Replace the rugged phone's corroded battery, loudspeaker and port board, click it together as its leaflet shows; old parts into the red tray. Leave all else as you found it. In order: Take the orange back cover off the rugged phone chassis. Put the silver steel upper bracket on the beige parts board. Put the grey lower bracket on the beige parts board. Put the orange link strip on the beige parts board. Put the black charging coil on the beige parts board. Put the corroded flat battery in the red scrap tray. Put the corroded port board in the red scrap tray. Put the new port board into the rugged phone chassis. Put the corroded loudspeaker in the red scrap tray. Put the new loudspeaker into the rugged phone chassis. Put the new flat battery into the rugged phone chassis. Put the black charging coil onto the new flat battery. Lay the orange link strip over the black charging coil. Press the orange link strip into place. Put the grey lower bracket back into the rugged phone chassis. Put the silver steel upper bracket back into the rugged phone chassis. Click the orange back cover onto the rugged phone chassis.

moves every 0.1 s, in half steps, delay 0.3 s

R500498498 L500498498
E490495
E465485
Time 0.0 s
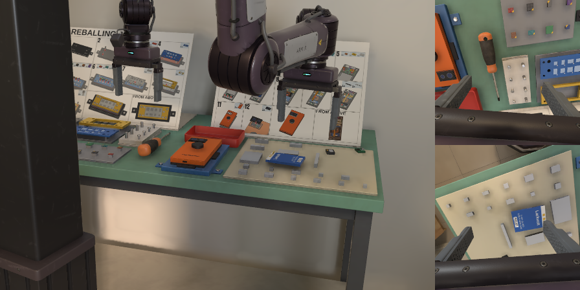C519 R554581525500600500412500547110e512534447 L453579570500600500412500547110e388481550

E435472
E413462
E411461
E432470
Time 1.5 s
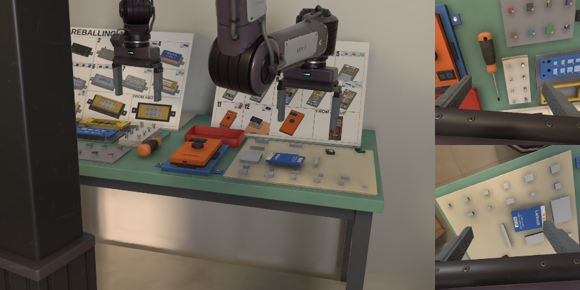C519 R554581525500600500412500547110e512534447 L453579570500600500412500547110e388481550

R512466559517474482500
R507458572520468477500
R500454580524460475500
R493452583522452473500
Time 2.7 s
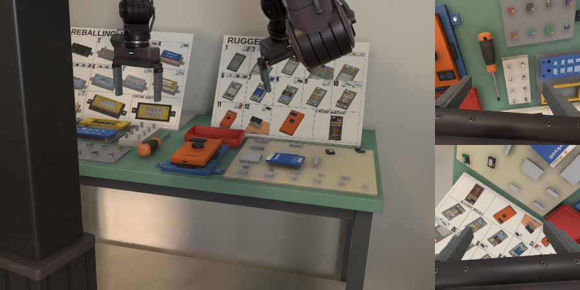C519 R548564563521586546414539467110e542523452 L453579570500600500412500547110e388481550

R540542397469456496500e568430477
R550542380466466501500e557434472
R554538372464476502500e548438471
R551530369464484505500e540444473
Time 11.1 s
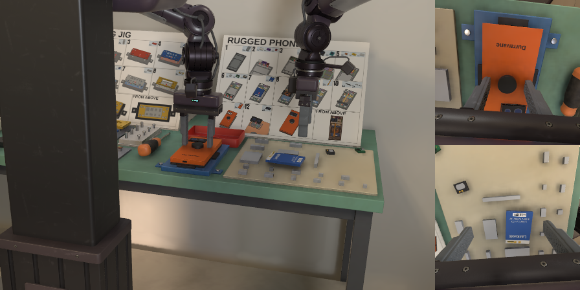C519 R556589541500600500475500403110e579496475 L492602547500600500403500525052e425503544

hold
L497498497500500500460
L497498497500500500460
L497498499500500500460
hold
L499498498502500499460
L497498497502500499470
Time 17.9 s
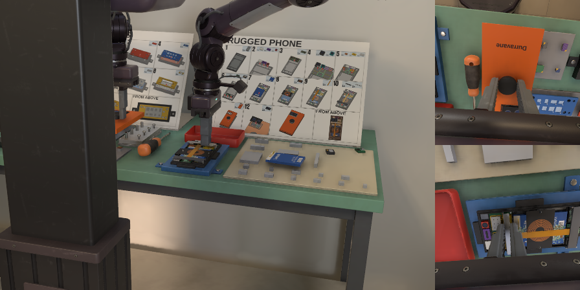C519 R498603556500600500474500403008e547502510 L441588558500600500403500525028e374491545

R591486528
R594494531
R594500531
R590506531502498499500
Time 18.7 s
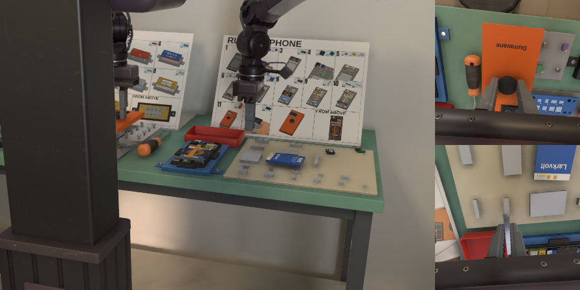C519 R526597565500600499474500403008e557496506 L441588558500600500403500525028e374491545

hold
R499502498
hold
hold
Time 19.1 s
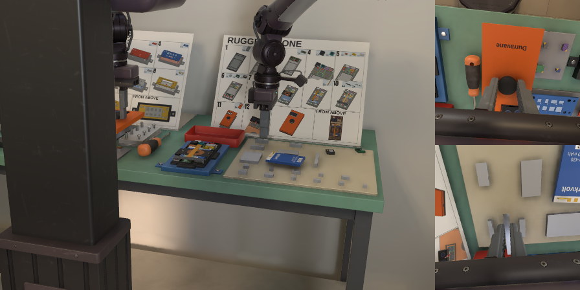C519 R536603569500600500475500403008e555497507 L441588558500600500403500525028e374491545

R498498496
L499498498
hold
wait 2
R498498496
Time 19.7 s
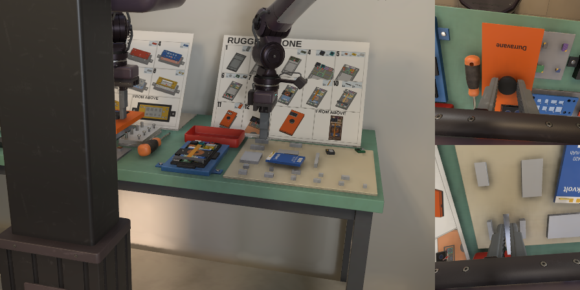C519 R535603569500600500475500403008e554497507 L441588558500600500403500525028e374491545

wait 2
R501512497
R504526498
R502526499
R500518500
R501508497
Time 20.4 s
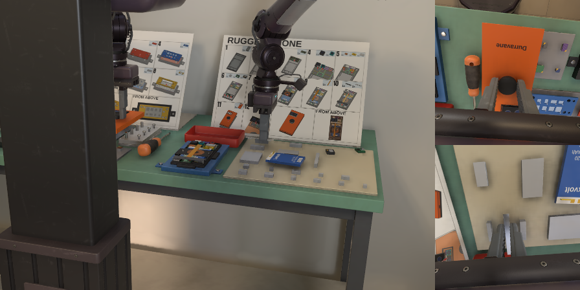C519 R536605569500600500475500403008e554497508 L441588558500600500403500525028e374491545

hold
hold
R498498496500502500510
R498498496500502500505
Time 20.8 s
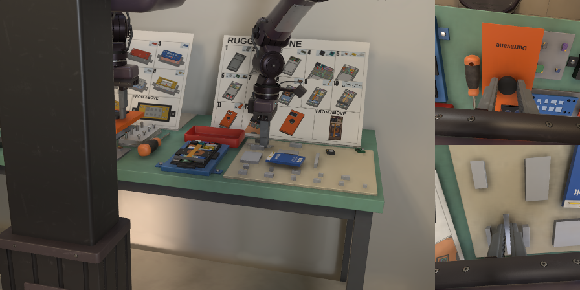C519 R536609570500600500475500403008e551500508 L441588558500600500403500525028e374491545

hold
hold
hold
hold
R501498497
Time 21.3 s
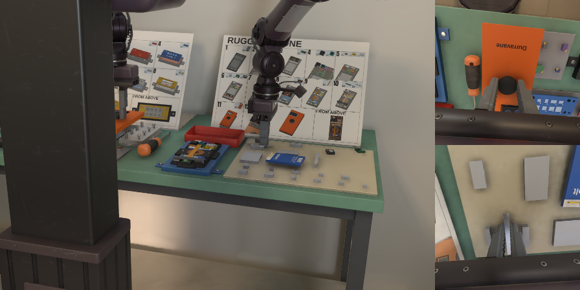C519 R536609570500600500474500403009e551500508 L441588558500600500403500525028e374491545

hold
hold
hold
R498484496500500500507
R498466496
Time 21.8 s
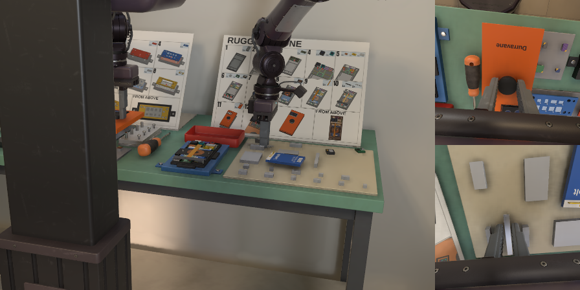C519 R536609570500600500474500403013e551500508 L441588558500600500403500525028e374491545

R494442492
R484426483
R458438459
R434460437
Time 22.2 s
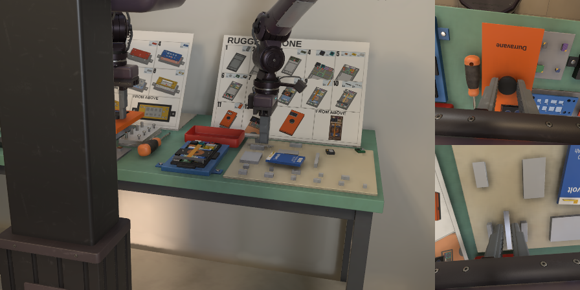C519 R536604569500600500474500403013e553498508 L441588558500600500403500525028e374491545

R421480427
R418494426e505508491
R417500425e497512497
R417500425e490516502
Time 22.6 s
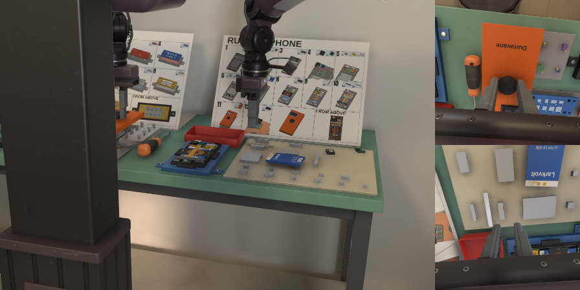C519 R525593560500600500474500403020e561494503 L441588558500600500403500525028e374491545

R418500426
R421500427
R428500435e476512515
R442502447e476498521
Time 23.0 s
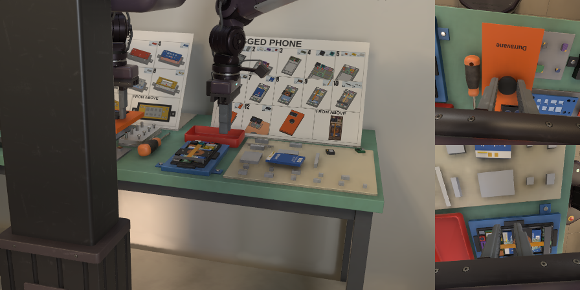C519 R507593544500600500474500403020e562496502 L441588558500600500403500525028e374491545

R461504465e480496519
R477508477
R491504489
R498500494
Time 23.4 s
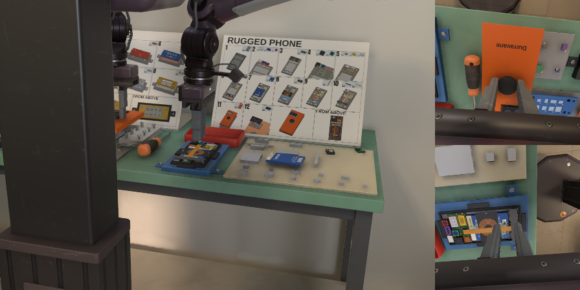C519 R492593531500600500474500403020e557499504 L441588558500600500403500525028e374491545

hold
hold
hold
hold
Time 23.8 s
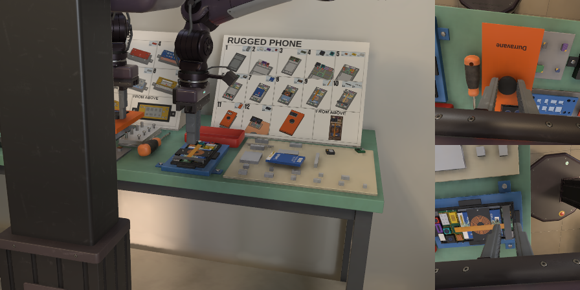C519 R490594529500600500474500403020e555499506 L441588558500600500403500525028e374491545

hold
R502500499
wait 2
R501500497
hold
R501502497
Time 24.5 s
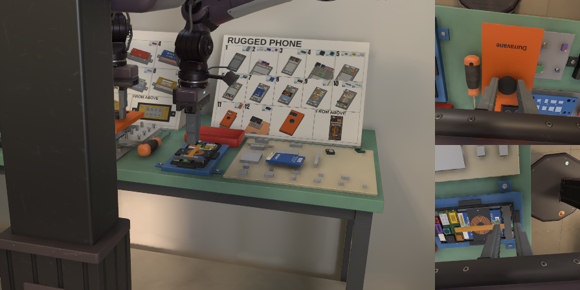C519 R490594529500600500474500403020e555499506 L441588558500600500403500525028e374491545

R501518497
R501536497
R501542497
R502538499
R502530499
R501518497
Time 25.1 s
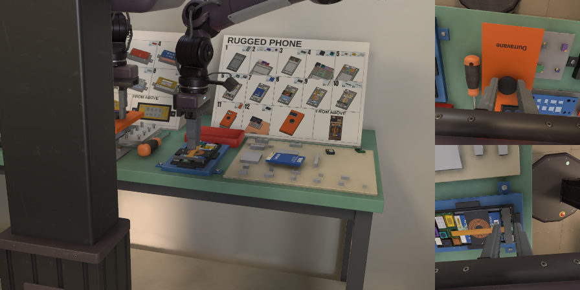C519 R491598529500600499474500403020e554501505 L441588558500600500403500525028e374491545

R501508497
hold
hold
hold
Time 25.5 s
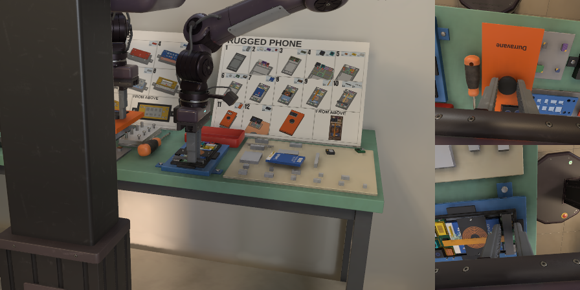C519 R491605529500600500474500403020e553504504 L441588558500600500403500525028e374491545

R501502497500500500480
hold
hold
hold
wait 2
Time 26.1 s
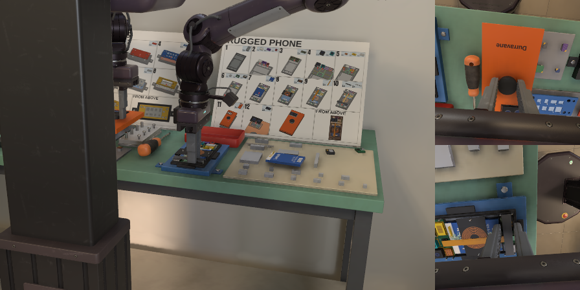C519 R491605529500600500474500403020e553504504 L441588558500600500403500525028e374491545

R501496497
R501488497
R504474500
R509464505
R526464519
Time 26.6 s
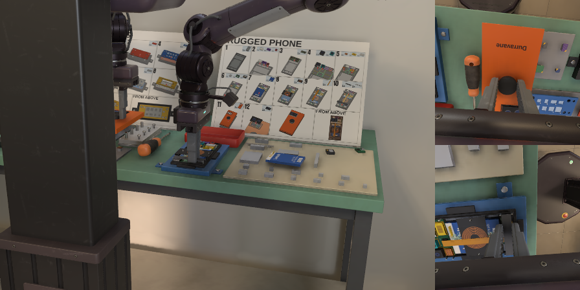C519 R491605529500600500474500403013e553504504 L441588558500600500403500525028e374491545

R552468539
R573480553
R583490560e525468493
R583496562
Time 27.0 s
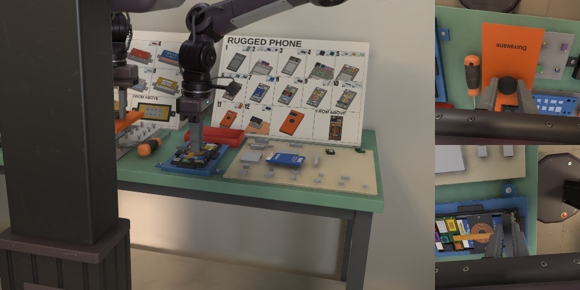C519 R493599532500600500474500403013e556501504 L441588558500600500403500525028e374491545

R582498563
R581500561
R581500561
R574506555
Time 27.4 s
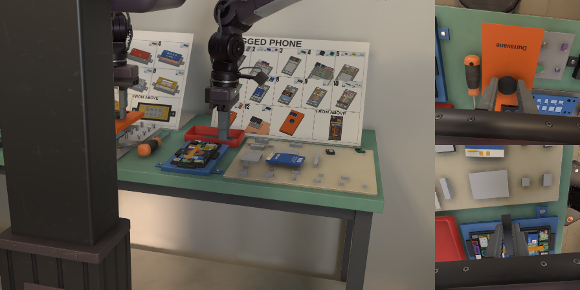C519 R511596545500600499474499403013e562495502 L441588558500600500403500525028e374491545

R561514546
R541520530
R518522512
R504518500
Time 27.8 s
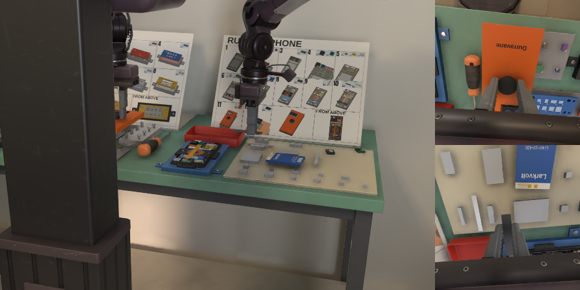C519 R528597558500600499474499403013e562493503 L441588558500600500403500525028e374491545

R501508497502500499500
hold
hold
hold
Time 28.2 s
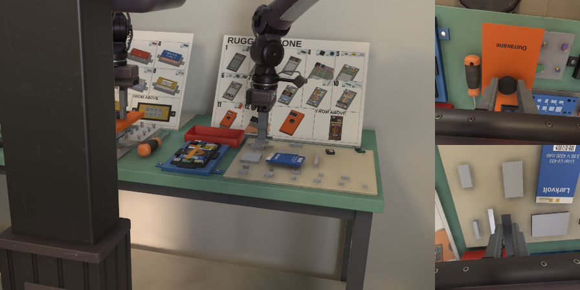C519 R534602563500600500474500403013e560495504 L441588558500600500403500525028e374491545

R498512496
R498526496
R498526496
R499516498
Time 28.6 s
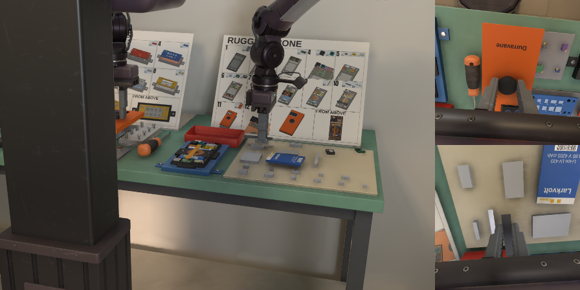C519 R534602563500600500474500403013e560495504 L441588558500600500403500525028e374491545

R501508497
R499502498
hold
hold
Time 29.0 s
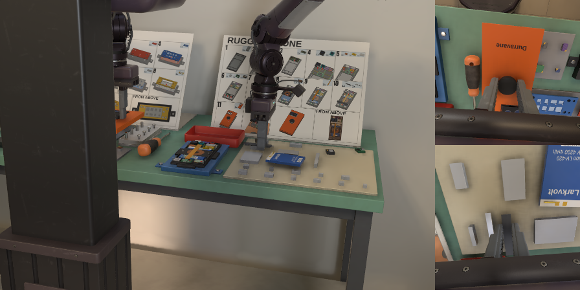C519 R534607563500600500474500403013e558497504 L441588558500600500403500525028e374491545

R499500498500500500510
R499500498500500500507
hold
hold
hold
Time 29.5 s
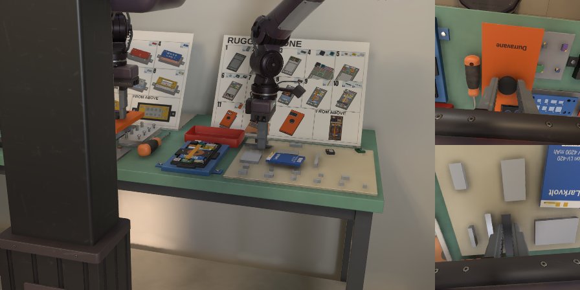C519 R534608563500600500474500403013e557498505 L441588558500600500403500525028e374491545

hold
hold
hold
hold
hold
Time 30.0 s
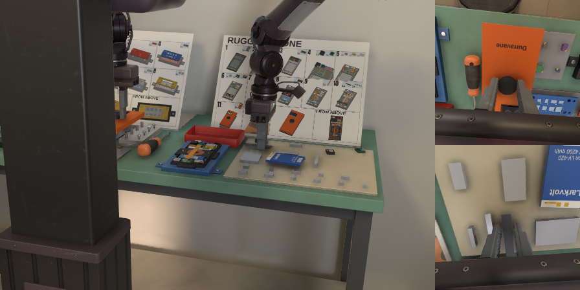C519 R534608563500600500474500403020e557498505 L441588558500600500403500525028e374491545

R499496498
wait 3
R498486496
R498472496500504500500
R493450494500524500500e513478499
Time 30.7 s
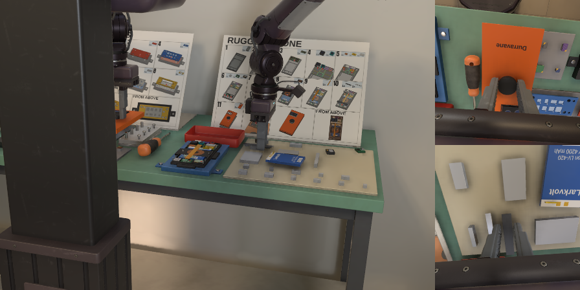C519 R534607563500600500474500403020e557498505 L441588558500600500403500525028e374491545

R483436486500546500500
R458442473500560500500
R433462457500568500500
R421480449500572500500
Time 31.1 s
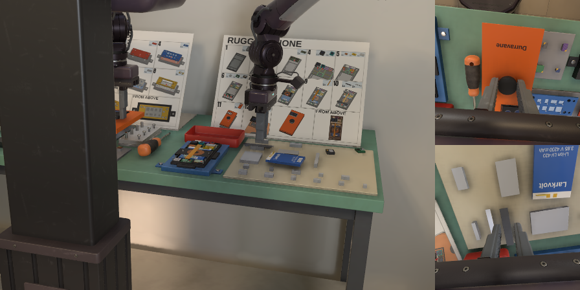C519 R533599562500600500462500408020e560495504 L441588558500600500403500525028e374491545

R417492449500574500500
R415498449498574501500e479526507
R415500449498574501500e475512517
R418500451500572500500e474500524
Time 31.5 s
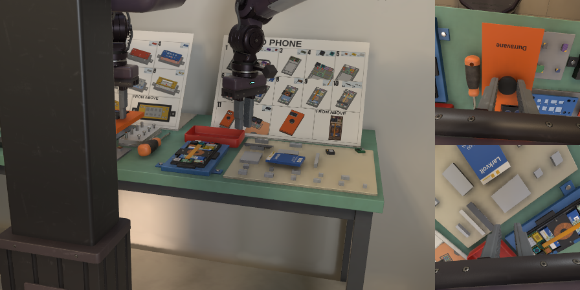C519 R518592553500600500421501439020e563496500 L441588558500600500403500525028e374491545

R420500450500570500500e471506523
R428500455500564500500e470518515
R442502462500554500500e471524508
R460506474500536500500e478520505
